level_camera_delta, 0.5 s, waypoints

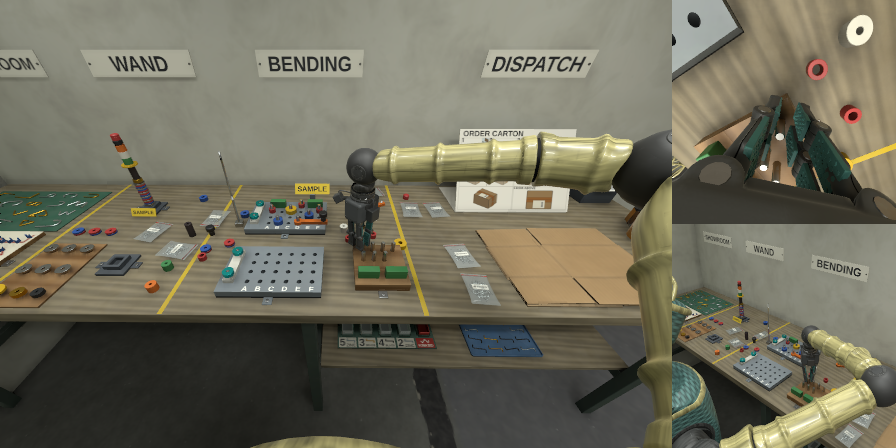R 69 485 569, 0 100 0, 72 0 70, 18. Base. Head 7 37. Camera 1322, 0 60 80, 100 0 0

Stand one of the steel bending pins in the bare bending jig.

R500500500500500500482 B500500500
